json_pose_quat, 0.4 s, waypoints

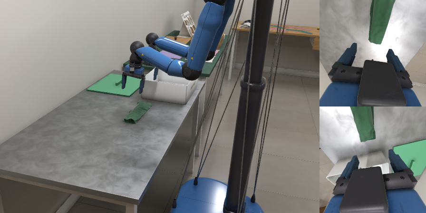R 497 -122 987, 12 0 -99, 99 0 12, 90. L 495 120 985, 12 0 -99, -99 0 -12, 90. Base. Camera -151 1750 1612, 26 -88 -38, -95 -30 4
{"right": {"position": [0.497, -0.122, 0.987], "rotation": [0.043, 0.704, 0.707, 0.041], "gripper": 0.090}, "left": {"position": [0.495, 0.120, 0.985], "rotation": [0.041, -0.707, 0.705, -0.043], "gripper": 0.090}, "base": [0.000, 0.000, 0.000]}

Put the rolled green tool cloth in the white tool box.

{"right": {"position": [0.496, -0.124, 0.987], "rotation": [0.042, 0.704, 0.707, 0.043]}, "left": {"position": [0.495, 0.117, 0.986], "rotation": [0.042, -0.707, 0.705, -0.042]}, "base": [0.004, 0.022, 0.000]}
